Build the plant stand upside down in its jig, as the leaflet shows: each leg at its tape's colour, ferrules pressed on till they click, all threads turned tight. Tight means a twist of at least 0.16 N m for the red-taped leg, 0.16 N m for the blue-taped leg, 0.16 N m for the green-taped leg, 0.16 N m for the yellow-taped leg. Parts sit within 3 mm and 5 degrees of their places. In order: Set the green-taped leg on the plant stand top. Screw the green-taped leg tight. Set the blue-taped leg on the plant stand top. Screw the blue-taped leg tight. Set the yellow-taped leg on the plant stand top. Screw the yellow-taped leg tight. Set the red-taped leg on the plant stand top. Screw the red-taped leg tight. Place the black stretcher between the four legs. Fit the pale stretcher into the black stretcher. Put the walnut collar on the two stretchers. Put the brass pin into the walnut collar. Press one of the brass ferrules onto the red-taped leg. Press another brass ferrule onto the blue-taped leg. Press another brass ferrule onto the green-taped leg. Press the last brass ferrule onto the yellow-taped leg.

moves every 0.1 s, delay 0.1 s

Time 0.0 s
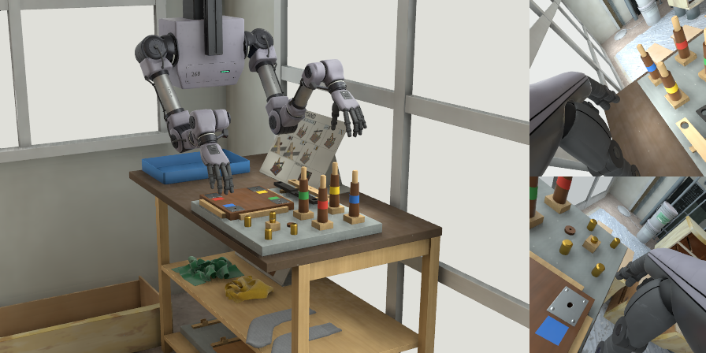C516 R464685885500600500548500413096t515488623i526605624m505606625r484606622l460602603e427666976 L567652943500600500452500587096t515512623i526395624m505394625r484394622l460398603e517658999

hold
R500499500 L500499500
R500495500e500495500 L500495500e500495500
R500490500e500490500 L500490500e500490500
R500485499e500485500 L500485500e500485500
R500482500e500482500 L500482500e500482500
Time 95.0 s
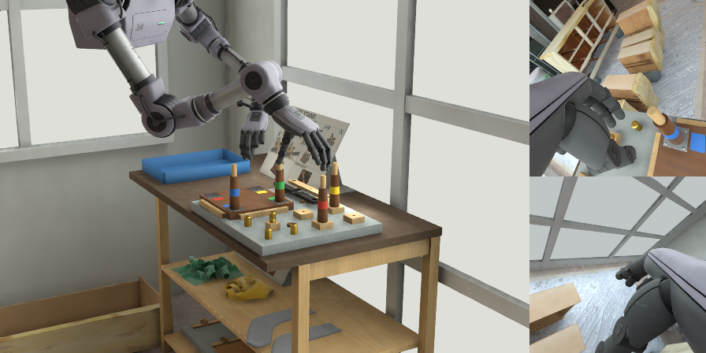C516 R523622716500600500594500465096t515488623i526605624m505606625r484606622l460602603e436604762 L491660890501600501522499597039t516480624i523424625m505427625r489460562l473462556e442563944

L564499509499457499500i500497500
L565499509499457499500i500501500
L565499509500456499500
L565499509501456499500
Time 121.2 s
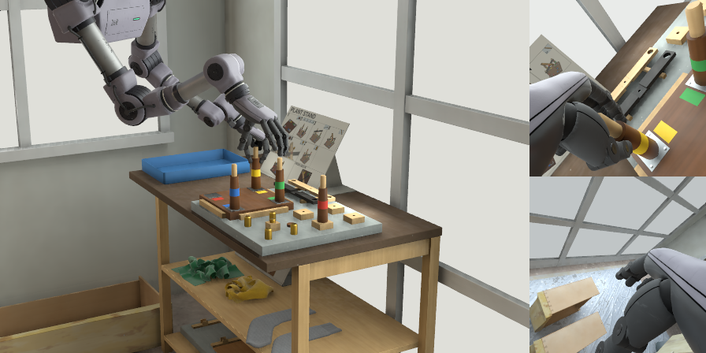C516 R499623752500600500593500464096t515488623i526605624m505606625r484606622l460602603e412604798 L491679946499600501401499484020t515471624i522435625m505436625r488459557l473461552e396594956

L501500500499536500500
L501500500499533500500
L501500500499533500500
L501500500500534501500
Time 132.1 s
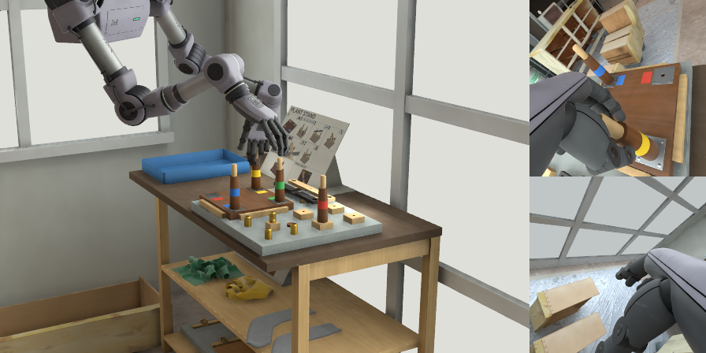C516 R499622752500600500593500464096t515488623i526605624m505606625r484606622l460602603e412604798 L491680946499600502525499597034t515478624i523428625m505430625r488459560l473461554e433590957

L499500500499443499500r500500504l500501504
L499500500499451499500l500501503
L499500500500460499500
L499500500500464499500
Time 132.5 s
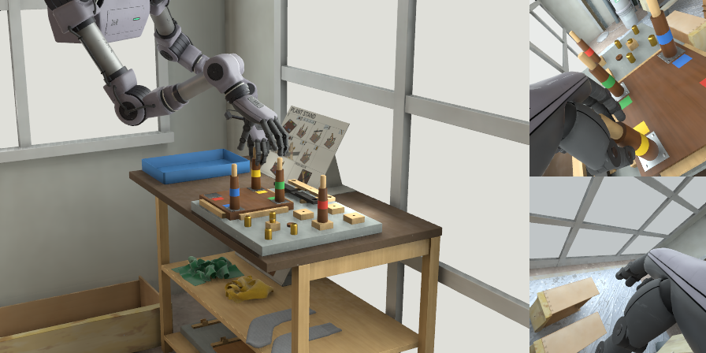C516 R499622752500600500593500464096t515488623i526605624m505606625r484606622l460602603e412604798 L491680946498600501454498589034t515478624i523429625m505429625r489460565l473462558e418581969

L499500499500465498500
L499500499500467498500
L500499499500467499500
L501499499501467499500
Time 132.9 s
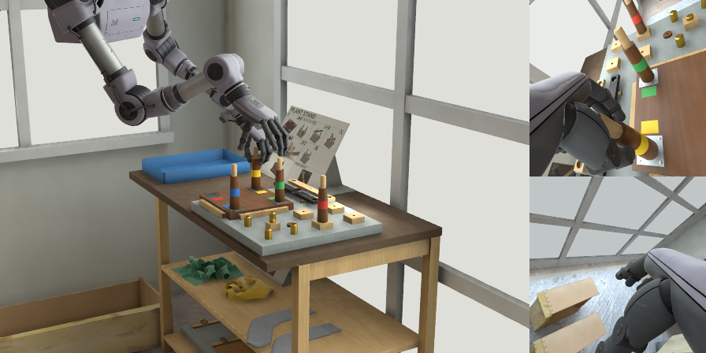C516 R499622752500600500593500464096t515488623i526605624m505606625r484606622l460602603e412604798 L491680946498600500413499548034t515478624i523429625m505429625r489460566l473462559e406584968

L500500500501465499500
L499501499501462499500
L500501500501459499500
L501501500502452499500
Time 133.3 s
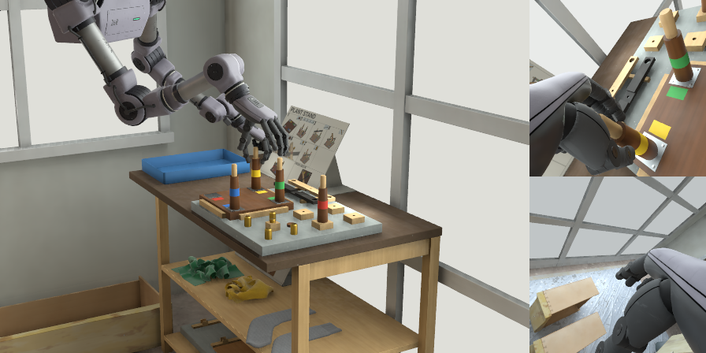C516 R499622752500600500593500464096t515488623i526605624m505606625r484606622l460602603e412604798 L491679946498600499400498506034t515478624i523429625m505429625r489460566l473462559e397592959

L501500500502445499500
L501500499501443499500
L501499500501443500500
L500499500502441501500
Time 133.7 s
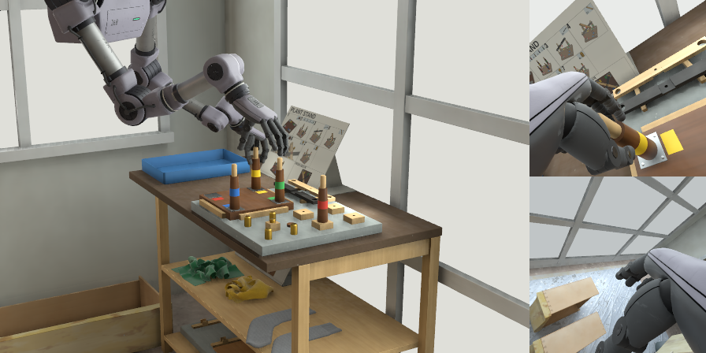C516 R499622752500600500593500464096t515488623i526605624m505606625r484606622l460602603e412604798 L491680946500600499428499431034t515478624i523429625m505429625r489460566l473462559e397603944

L500500500502442501500
L500500500501443501500
L500499500501441501500
L500499500501441501500
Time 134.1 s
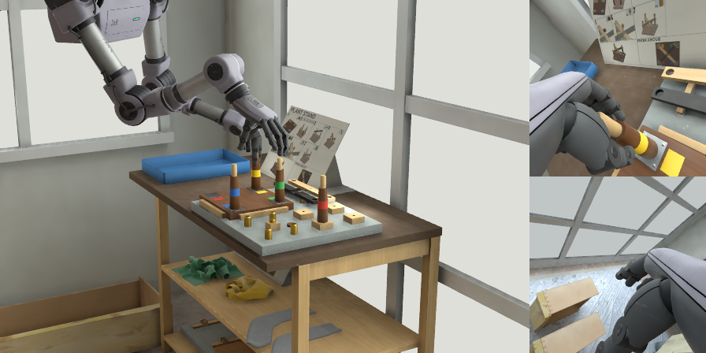C516 R499622752500600500593500464096t515488623i526605624m505606625r484606622l460602603e412604798 L491680946500600499493499400034t515478624i523429625m505429625r489460566l473462559e413610929

L501499500501449502500
L500498501501470502500
hold
hold
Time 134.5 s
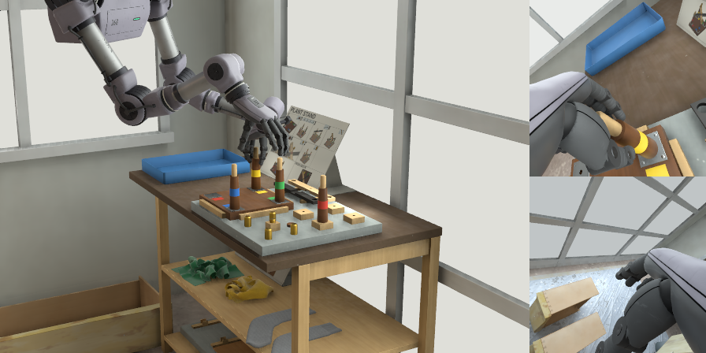C516 R499622752500600500593500464096t515488623i526605624m505606625r484606622l460602603e412604798 L492680946501600500564499423034t515478624i523429625m505429625r489460566l473462559e429609926

hold
L501500500t500498500i500502500m500502500
Lt500496500i500505500m500504500
Lm500504500
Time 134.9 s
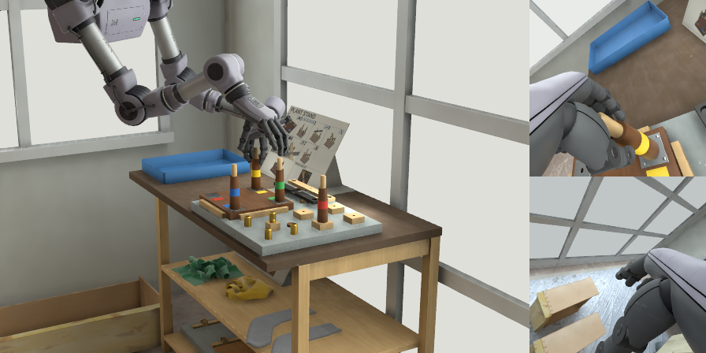C516 R499622752500600500593500464096t515488623i526605624m505606625r484606622l460602603e412604798 L491680946500600500566500425033t515477624i523429625m505429625r489460566l473462559e430609926

L500500500500501500500t500496500i500505500m500504500
L500500500500502500500t500497500i500505500m500504500
L500500500500503500500t500497500i500501500m500504500
L500500500500511500500t500501500m500504500
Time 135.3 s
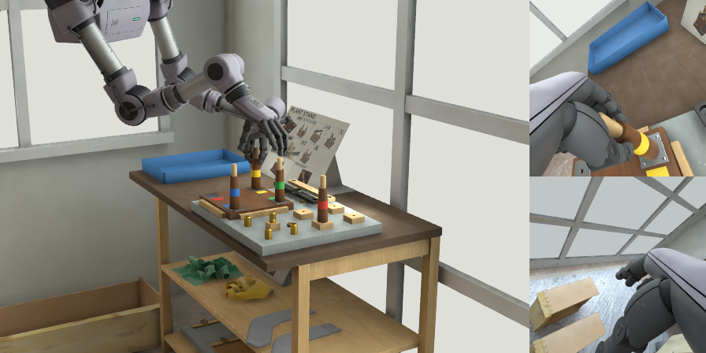C516 R499622752500600500593500464096t515488623i526605624m505606625r484606622l460602603e412604798 L491680946500600500566500425025t515473624i522433626m505434625r489460566l473462559e430609926

L500500499500522500500t500488497i499508498m500505498r500500499
L500501499500537500500t502477493i499514496m500509496r500500497l500500497
L501500500500549499500t502473491i499516495m500511495
L501500500500555499500t503472489i499517494m500513494r500500497
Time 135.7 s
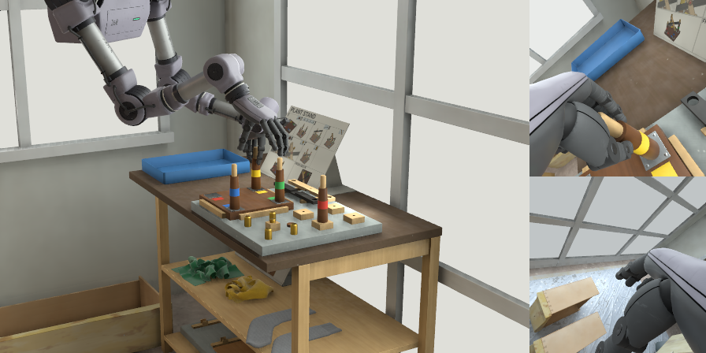C516 R499622752500600500593500464096t515488623i526605624m505606625r484606622l460602603e412604798 L491680946499600500539501408021t515471624i522435626m505436625r489460564l473462558e422610926

L501500500500556500500t504469487i498519493m500514493r500500497l500500498
L501500500499557500500t504468486i498520493m500515493l500500498
L501500500499557499500r500500497l500500498
L501500500499557499500l500499498
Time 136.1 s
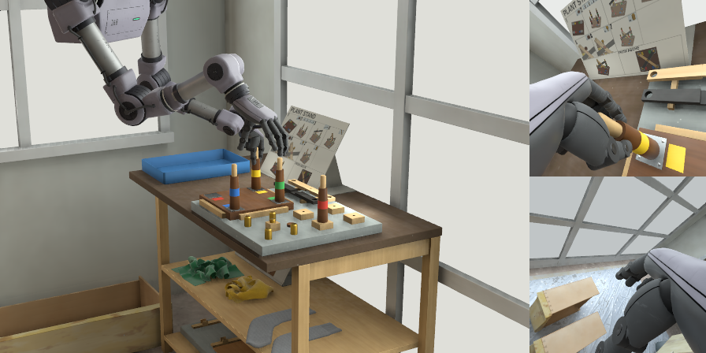C516 R499623752500600500593500464096t515488623i526605624m505606625r484606622l460602603e412604798 L491680946498600501460500408019t515470624i522435625m505436625r489460561l473462555e404608935

L501500500499555499500r500499497l500499498
L501500500499556500500
L500500500499555500500t506467485i498518493l500499498
L501500500498547499500r500499499
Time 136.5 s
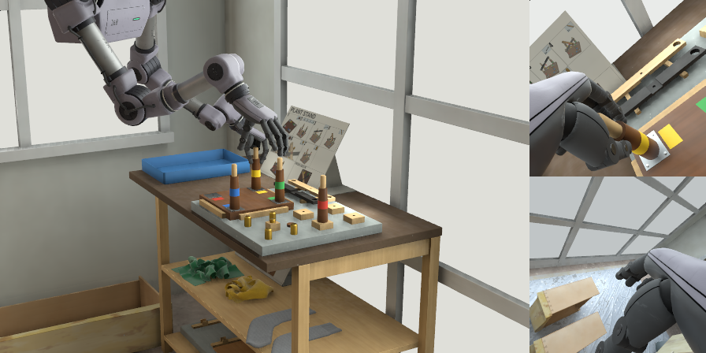C516 R499623752500600500593500464096t515488623i526605624m505606625r484606622l460602603e412603798 L491680946499600501409500458019t514470624i522436625m505437625r488459558l473461553e396597952

L501500500498538499500
L501500500499534500500
L501500500500533501500
L501500499500533501500
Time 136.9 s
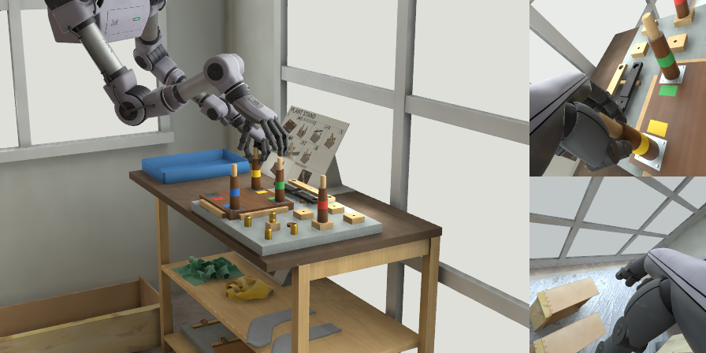C516 R499623752500600500593500464096t515488623i526605624m505606625r484606622l460602603e412604798 L491680946500600501404500529019t515471624i522436625m505437624r488458556l472461551e400588963

L501500499499533501500
L500500499499534501500
L500500499500538501500
L501500499499541501500
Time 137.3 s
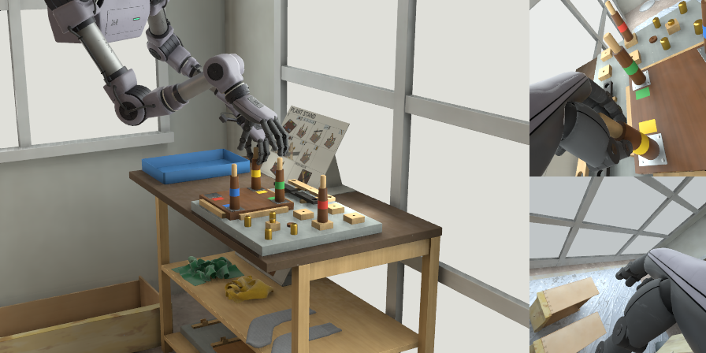C516 R499623752500600500593500464096t515488623i526605624m505606625r484606622l460602603e412604798 L491680946500600501428499570019t515471624i522436625m505437624r488458556l472461551e412581970

L501499499499539501500
L500499499499533501500
L500499498499529502500
L500500499500528502500
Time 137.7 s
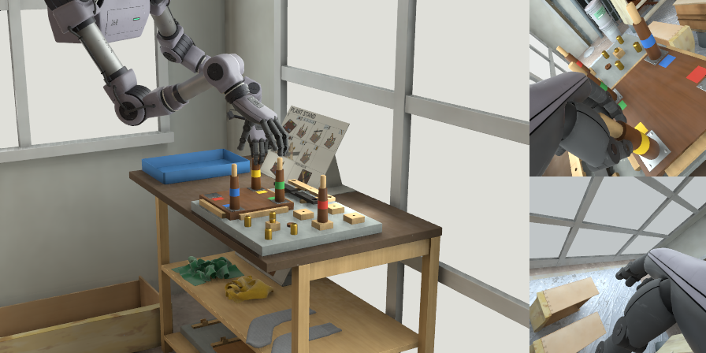C516 R499623752500600500593500464096t515488623i526605624m505606625r484606622l460602603e412604798 L491680946501600501470500595019t516471624i522435625m505437624r488458556l472461551e423583967

L500500499500528501500
L500499499500528501500
L500500499500528501500
L500500499500528501500
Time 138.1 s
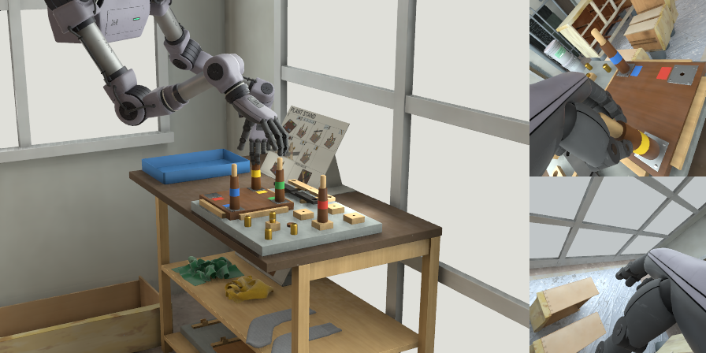C516 R499622752500600500593500464096t515488623i526605624m505606625r484606622l460602603e412604798 L491680946501600500511500599019t516471624i522435625m505437624r488458556l472461551e431589960

L500499499500528501500
L500500499501528502500
L500500499501528502500
L499499499501528501500
